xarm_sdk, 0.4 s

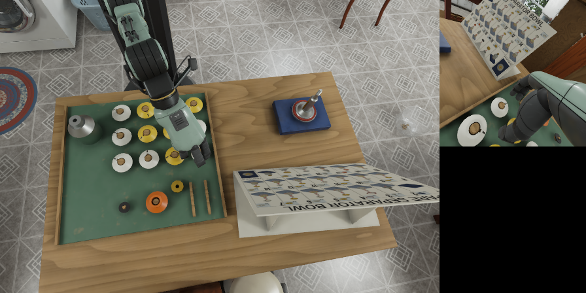R 579 168 81, 0 1 -100, 92 40 0, 79, tips 20 7 149, 31 105 150, 8 105 150, -13 48 79. Base. Camera 821 172 707, -34 11 -94, 15 99 6
arm.set_servo_cartesian([579.2, 167.9, 81.0, -179.9, -0.4, 113.5])
arm.set_gripper_position(583)
arm.move_thumb(19.5, 6.7, 148.6)
arm.move_index(30.9, 105.1, 150.4)
arm.move_middle(7.8, 104.6, 149.8)
arm.move_ring(-13.3, 48.4, 79.4)
base.move(0.0, 0.0, 0.0)

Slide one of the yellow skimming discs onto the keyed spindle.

arm.set_servo_cartesian([590.2, 115.5, 62.2, -180.2, -0.1, 116.7])
arm.set_gripper_position(582)
arm.move_thumb(19.6, 6.5, 148.6)
arm.move_index(30.9, 105.3, 150.4)
arm.move_middle(7.7, 104.8, 149.8)
arm.move_ring(-13.3, 48.4, 79.5)
